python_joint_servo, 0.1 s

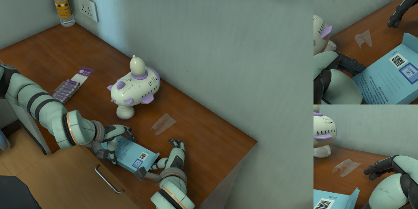R joints 46 39 -61 97 25 -24 91, 514 7 22, 1 72 -69, 96 18 20, 81, tips 12 -7 104, 20 86 105, 6 86 105. L joints 44 39 -62 122 44 -111 140, 439 85 17, 10 -24 -97, -93 -37 -1, 70, tips 12 2 105, 18 -81 107, 3 -79 106. Torso joints 202. Base. Camera 253 -322 678, 41 55 -73, 80 -60 -1
right.servo_j([0.808, 0.685, -1.057, 1.691, 0.438, -0.427, 1.595])
right.gripper.move(0.081)
right.move_thumb(0.012, -0.007, 0.104)
right.move_index(0.020, 0.086, 0.105)
right.move_middle(0.006, 0.086, 0.105)
left.servo_j([0.767, 0.681, -1.074, 2.133, 0.769, -1.940, 2.443])
left.gripper.move(0.070)
left.move_thumb(0.012, 0.002, 0.105)
left.move_index(0.018, -0.081, 0.107)
left.move_middle(0.003, -0.079, 0.106)
torso.move(0.202)
base.move(0.000, 0.000, 0.000)

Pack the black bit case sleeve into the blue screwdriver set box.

right.servo_j([0.806, 0.683, -1.055, 1.691, 0.436, -0.430, 1.596])
right.move_thumb(0.013, -0.008, 0.104)
left.servo_j([0.767, 0.680, -1.074, 2.131, 0.772, -1.937, 2.442])
left.gripper.move(0.054)
left.move_thumb(0.012, -0.009, 0.106)
left.move_index(0.018, -0.077, 0.108)
left.move_middle(0.003, -0.071, 0.105)
